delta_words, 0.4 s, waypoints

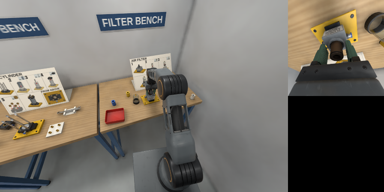R 57 570 599, 0 100 0, -99 0 -16, 51. Camera 659, 0 72 69, 100 0 0

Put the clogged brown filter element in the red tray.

R right 0 tipaway 0 close 51
